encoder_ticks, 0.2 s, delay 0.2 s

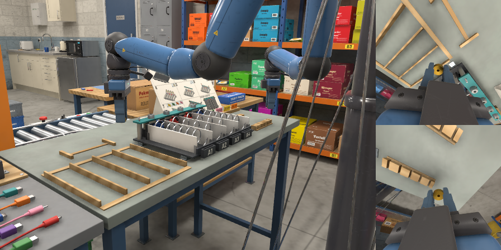R joints 48 -9 109 0 -100 -79, 282 -441 929, 0 -1 -100, 52 -85 1, 25. L joints 0 19 83 0 -103 33, 551 215 972, -1 0 -100, 54 -84 0, 24. Torso joints 830. Base. Camera -141 920 1219, 51 -82 -27, -85 -53 1
2592,1950,3291,2043,907,1144,25,2047,2267,2993,2047,881,2420,24,830,0,0,2048

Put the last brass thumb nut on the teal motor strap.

2440,1980,3308,2049,856,967,0,1947,2307,2988,2049,848,2854,0,830,0,0,2048
